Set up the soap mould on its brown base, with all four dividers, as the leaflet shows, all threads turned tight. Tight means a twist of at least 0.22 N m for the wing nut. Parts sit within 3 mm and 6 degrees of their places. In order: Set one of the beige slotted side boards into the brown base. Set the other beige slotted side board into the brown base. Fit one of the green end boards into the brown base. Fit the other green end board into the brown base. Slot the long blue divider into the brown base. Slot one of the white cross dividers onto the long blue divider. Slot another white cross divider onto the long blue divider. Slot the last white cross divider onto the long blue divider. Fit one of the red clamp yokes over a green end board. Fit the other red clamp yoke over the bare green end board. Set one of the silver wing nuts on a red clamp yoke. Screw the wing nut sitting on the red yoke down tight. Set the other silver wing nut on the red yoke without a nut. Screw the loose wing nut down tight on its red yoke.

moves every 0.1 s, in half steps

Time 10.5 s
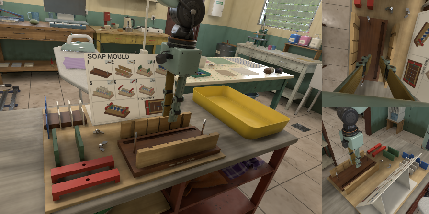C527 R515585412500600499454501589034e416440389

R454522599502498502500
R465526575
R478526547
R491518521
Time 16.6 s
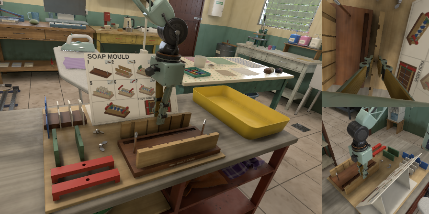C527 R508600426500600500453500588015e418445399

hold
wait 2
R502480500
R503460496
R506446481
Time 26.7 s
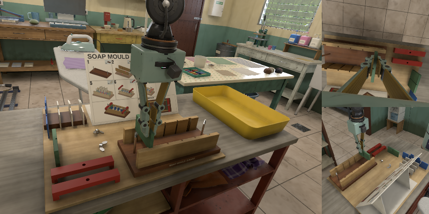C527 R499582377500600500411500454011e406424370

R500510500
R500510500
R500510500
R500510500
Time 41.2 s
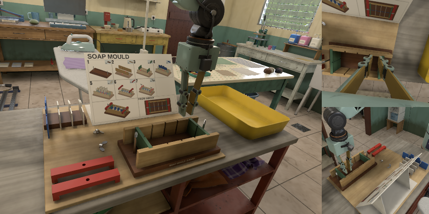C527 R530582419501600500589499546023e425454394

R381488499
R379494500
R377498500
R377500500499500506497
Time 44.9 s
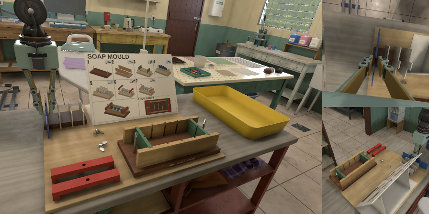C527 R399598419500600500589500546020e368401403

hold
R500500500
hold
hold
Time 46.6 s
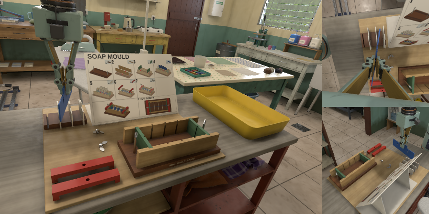C527 R428569406498600501598502519003e358391384

R620492464496552497500
R623492470497556494500
R624492478497558494500
R623492482498560496500
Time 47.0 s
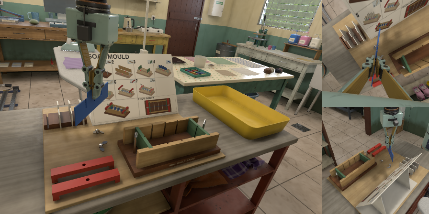C527 R451568401498600501598502482003e372398381

R625494488498560496500
R628494491497558494500
R626494494499558494500
R626492496499556494500
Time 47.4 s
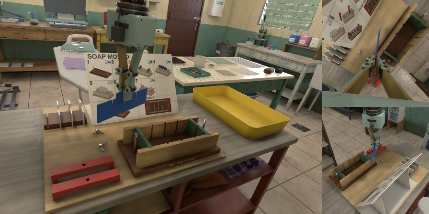C527 R477566399497600500581502442003e387409381

R627494498499552494500
R627496498499548494500
R625504498499542494500
R619514497499534494500
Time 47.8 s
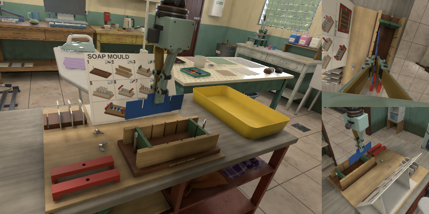C527 R506564398497600500553501415003e403423381

R601536499499522494500
R576554498501512494500
R546560500
R522554499
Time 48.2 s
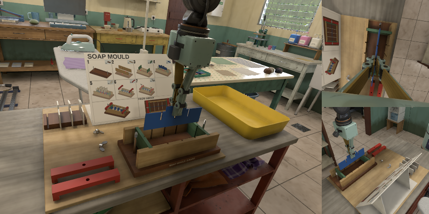C527 R520575398498600500547501412003e416438382

R506530499
R500512500
hold
hold
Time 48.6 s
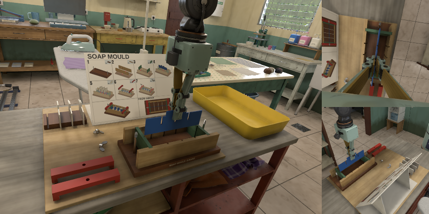C527 R521577398500600500547500412003e417439382

hold
R500504500
R500506500
R500510500
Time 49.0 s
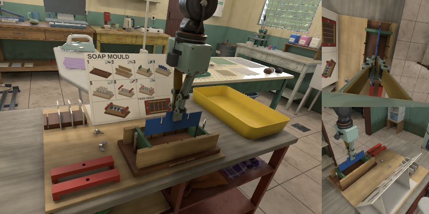C527 R521578398500600500547500412003e417439382

R500510500
R502512500
R500510500
R500510500
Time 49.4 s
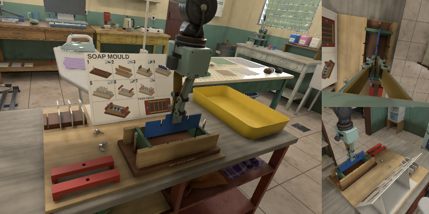C527 R521581398500600500547500412003e418440382

R500510500
R500512502
R500512500
R500510500
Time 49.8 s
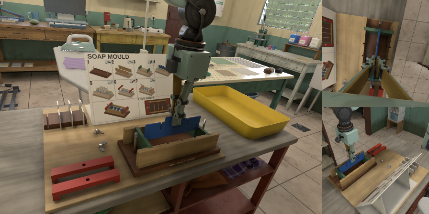C527 R521583398500600500547500412003e419441382

R500508500
R500510500
R500510500
R500510500
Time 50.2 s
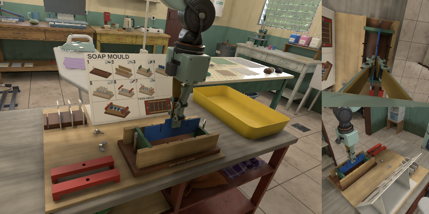C527 R521586398500600500547500412003e420442382

R500510500
R500510500
R500512500
R500510500
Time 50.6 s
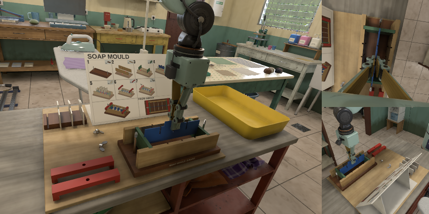C527 R521588398500600500547500412003e420443382

R500510500
R500510500
R500512500
R500512500
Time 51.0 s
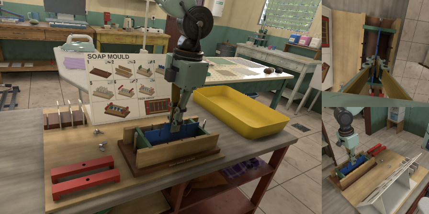C527 R521590398500600500547500412003e421444382

R500510500
R500508500
R500510500
R500510500
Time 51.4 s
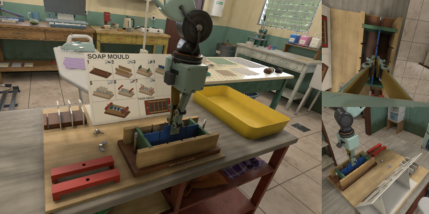C527 R521593398500600500547500412003e422446382

R500510500
R500510500
R500510500
R500506500
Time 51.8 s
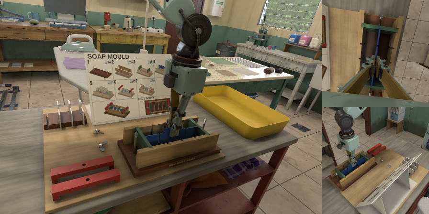C527 R521595398500600500547500412003e422447383

hold
hold
R500500500
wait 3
R500500500500500500512
hold
hold
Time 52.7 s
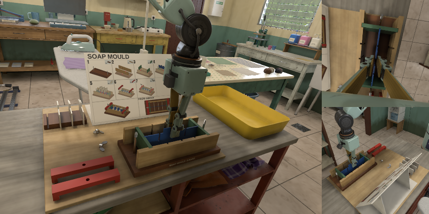C527 R521595398500600500547500412018e422447383

hold
R500492500
R500470500
R496444502
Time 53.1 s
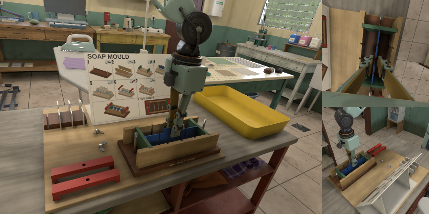C527 R521592398500600500547500412018e421445382

R484422504
R461420507498504500500
R427434514498514500500
R398456519500528502500
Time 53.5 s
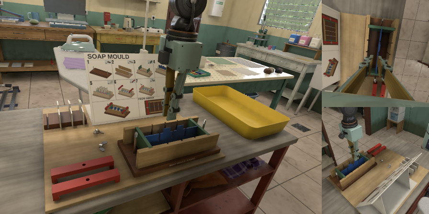C527 R515578399501600500544499410018e411432383

R382480521500540502500
R376494520501550504500
R374504522501558506500
R374504522501564506500
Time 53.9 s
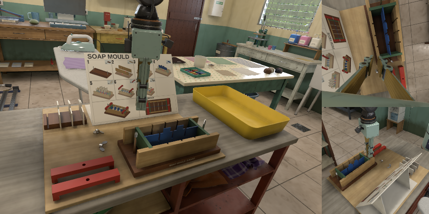C527 R486574404502600500508500400018e395415385

R374506522501568506500
R374506522501570506500
R374506520501572506500
R374504522501570506500
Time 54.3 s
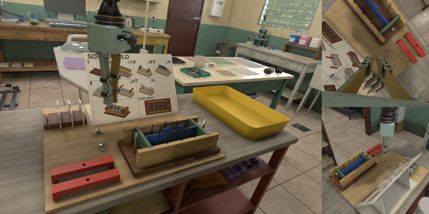C527 R459575409502600500457501410018e380404387

R374504522501566506500
R374508522501562506500
R374510522501556504500
R380514522501546504500
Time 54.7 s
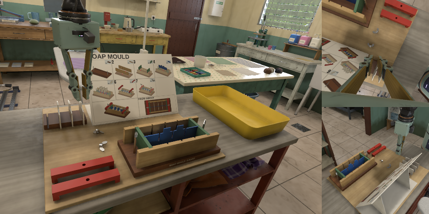C527 R432577414503600500421502439018e365396390

R390522520503534506500
R411534516503522506500
R443544509
R468540504
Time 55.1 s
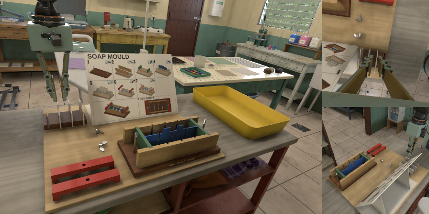C527 R414582417503600500411502454018e360394395

R490522501
R498506500
hold
R500502500500500502500
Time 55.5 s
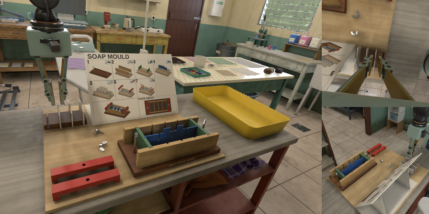C527 R412586418501600500411501454018e363396396

R500506500
R502524500500500502500
R502538500
R502540500
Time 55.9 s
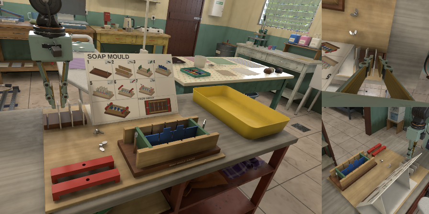C527 R412590418500600500411500454018e367399397

R498536500
R500534500
R498528500
R500514500
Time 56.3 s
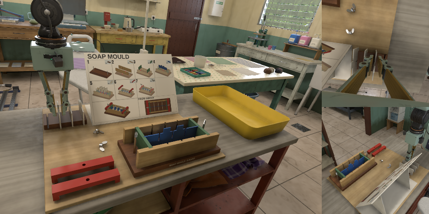C527 R412597418499600500411499454018e374403400

hold
hold
R500500500500500500482
hold
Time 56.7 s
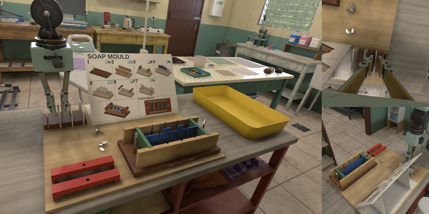C527 R412598418500600500411500454018e374403400

hold
hold
hold
hold
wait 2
